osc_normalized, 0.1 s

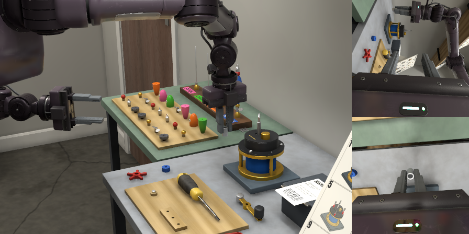R 547 -307 82, 1 0 -100, 91 -42 0, 15. L 297 -78 160, 51 -86 0, 0 0 100, 50. Base. Camera -629 -1207 693, 69 63 -36, 67 -75 -4

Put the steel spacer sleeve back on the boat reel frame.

[-0.024, -0.069, 0.114, 0.000, 0.000, 0.000, 1.00, 0.000, 0.000, 0.000, 0.000, 0.000, 0.000, 0.10, 0.000, 0.000, 0.000]
